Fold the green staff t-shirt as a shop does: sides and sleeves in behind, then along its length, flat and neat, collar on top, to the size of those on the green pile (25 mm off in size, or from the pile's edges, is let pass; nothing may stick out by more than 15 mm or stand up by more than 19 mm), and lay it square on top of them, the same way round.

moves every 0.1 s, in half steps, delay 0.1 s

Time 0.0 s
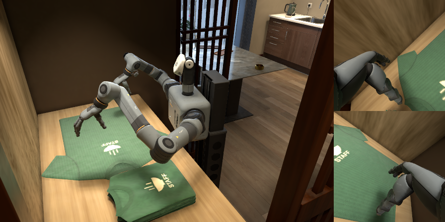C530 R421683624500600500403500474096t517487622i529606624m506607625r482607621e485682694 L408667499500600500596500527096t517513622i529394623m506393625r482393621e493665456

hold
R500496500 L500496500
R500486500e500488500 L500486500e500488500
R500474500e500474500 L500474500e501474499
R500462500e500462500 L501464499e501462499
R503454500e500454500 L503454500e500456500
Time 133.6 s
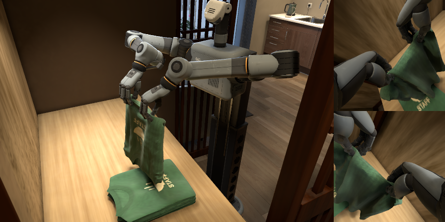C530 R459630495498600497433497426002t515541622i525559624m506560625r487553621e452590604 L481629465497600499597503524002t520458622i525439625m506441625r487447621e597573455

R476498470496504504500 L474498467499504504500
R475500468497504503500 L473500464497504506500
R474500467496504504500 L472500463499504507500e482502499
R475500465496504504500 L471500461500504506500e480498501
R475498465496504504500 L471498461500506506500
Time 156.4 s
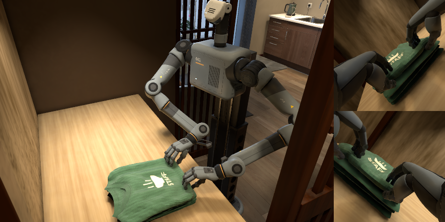C530 R506714490458585469432447449029t517524624i526570625m506570624r485570621e478649568 L522713455447585497585553504028t517476623i526431624m506430625r485430621e642647482

hold
R501500501t500497500i500502500m500502500r500502500 L501498501t500503500i500498500m500498500r500498499
R506498503501500499500 L506496503501500499500
R509494505501500496500t500496500i500503500m500503500r500503500 L511494502501500496500t500504500i500496500m500496500r500496500
R510492507503500494500 L513494504500500494500
R512494508t500497500i500503500m500503500r500503500 L511494505t500504500i500496500m500496500r500496500
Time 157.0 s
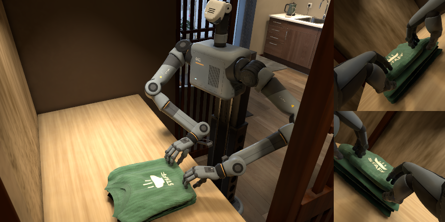C530 R507713490459586469431449449036t517521624i526573625m506573625r485573621e478649568 L524713456449586498586551504035t516479623i526427624m506427625r485427621e643645482

R510494507503500497500t500497500i500503500m500503500r500503500 L510494504501500496500
R510494507503500497500t500497500i500503500m500503500r500503500e497496497 L513494504500500494500t500504500i500497500m500497500r500497500
R510494507504500496500t500497500i500503500m500503500r500503500e497494497 L513494504500500494500r500497500
R507488507504500496500t500497500i500503500m500503500r500503500e494494500 L509488503500500494500t500503500i500497500m500497500r500496500
R500472503505500491500t500497500i500503500m500503500r500503500e485488505 L503474500501500490500
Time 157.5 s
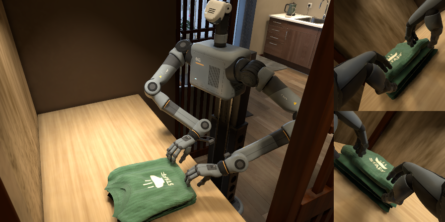C530 R511711493463588472429453447045t516516624i526578625m506578625r485578621e477648569 L527711457453588498588547504046t516485623i526422624m506422625r485422621e646640481

R494462500508500488500t500497500i500503500m500503500r500503500e478482509 L497462497501500487500t500503500i500496500m500497500r500497500
R494458500510500487500t500497500i500503500m500503500r500503500e478480509 L496456496501500484500m500497500
R493458502510500487500t500496500i500503500m500503500r500503500e478480509 L496456496501500484500t501503500i500497500m500497500r500497500
R493456502508500488500i500503500e480480509 L496456496501502484500t501503500i500498500m500497500
R493456499508500488500t500497500m500502500r500502500e480480509 L491456495501502484500t500503500i500498500r500498500
